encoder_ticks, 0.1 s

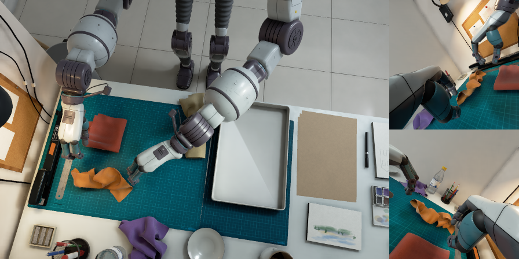R joints 24 13 3 101 9 -53 5, 754 -324 84, 35 -3 -94, 94 -7 35, 30, tips 22 32 153, 30 83 155, 6 83 155. L joints 46 13 -41 77 -129 26 157, 806 -113 66, 37 -38 -85, -60 59 -53, 31, tips 21 -33 153, 30 -84 155, 6 -84 155. Torso joints 528. Base. Camera 924 79 1038, -29 -3 -96, -14 99 1
2322,2196,2080,3197,2148,1448,2099,30,22,32,153,30,83,155,6,83,155,2567,2192,1587,2925,575,2348,3831,31,21,-33,153,30,-84,155,6,-84,155,528,0,0,2048

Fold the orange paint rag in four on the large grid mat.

2322,2196,2080,3198,2150,1449,2099,30,21,33,153,30,83,155,6,83,154,2592,2205,1544,2875,836,2283,3616,32,21,-32,153,30,-84,155,5,-84,155,529,0,0,2048
